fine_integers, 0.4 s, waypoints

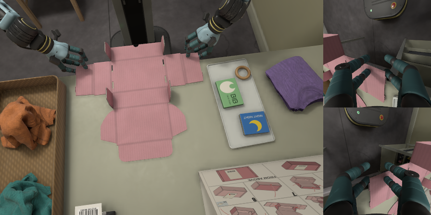R 395 -216 785, 8 48 -87, -4 88 48, 30, tips 19 -23 131, 19 23 131, -19 23 132, -19 -23 132. L 397 235 785, 7 -48 -88, 4 88 -48, 30, tips 19 23 131, 19 -23 131, -19 -23 131, -19 23 131. Base. Camera 865 67 1507, -33 2 -94, 12 99 -2
39526,-21620,78509,-318,29619,7541,2962,1866,-2282,13103,1857,2300,13132,-1857,2303,13153,-1857,-2320,13156,39665,23478,78495,368,29653,-7526,2999,1888,2323,13123,1857,-2297,13111,-1857,-2289,13131,-1857,2323,13125,0,0,0

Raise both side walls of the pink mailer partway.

39595,-19806,82302,-163,30501,3008,2976,1866,-2287,13100,1857,2266,13125,-1857,2315,13147,-1857,-2316,13149,39713,21785,82318,150,30434,-2917,2967,1889,2329,13120,1857,-2308,13105,-1857,-2301,13125,-1857,2278,13117,0,2,0
